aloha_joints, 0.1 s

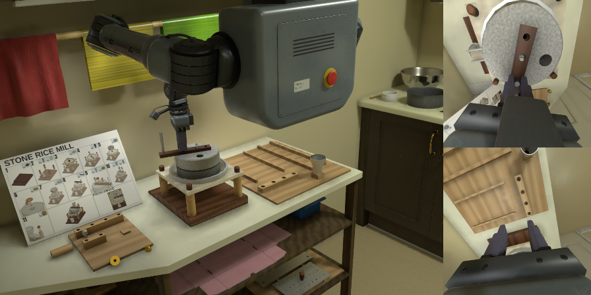R joints 111 52 -125 125 -68 0 78, 385 -266 273, 0 0 -100, -99 15 0, 44. L joints 102 14 -120 99 -61 7 64, 461 64 239, 1 0 -100, -94 33 -1, 14. Torso joints 720. Base. Camera -748 723 776, 77 -52 -37, -58 -81 -6
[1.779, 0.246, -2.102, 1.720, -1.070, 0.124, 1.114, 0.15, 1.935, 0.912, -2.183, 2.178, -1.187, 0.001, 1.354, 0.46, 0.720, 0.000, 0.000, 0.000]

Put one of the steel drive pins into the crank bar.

[1.777, 0.265, -2.097, 1.777, -1.075, 0.103, 1.145, 0.00, 1.934, 0.911, -2.184, 2.179, -1.187, 0.000, 1.355, 0.46, 0.719, 0.000, 0.000, 0.000]
